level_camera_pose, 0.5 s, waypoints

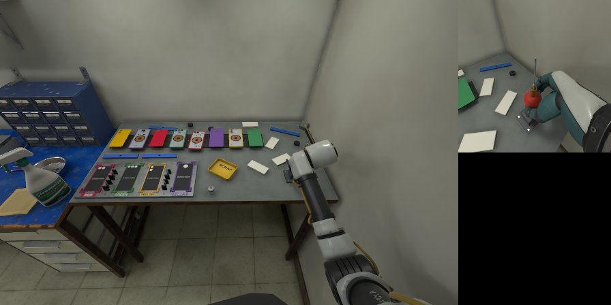R 300 549 565, -27 84 47, 87 0 49, 33, tips 17 21 124, 24 69 125, 6 70 125, -9 40 59, -21 40 53. Base. Head -13 42. Camera 682, 0 69 73, 100 0 0
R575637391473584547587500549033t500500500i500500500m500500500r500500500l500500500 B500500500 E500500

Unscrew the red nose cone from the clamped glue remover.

R575637391449584519535500594019t498513497i499496500m500494499r499501498l500502498
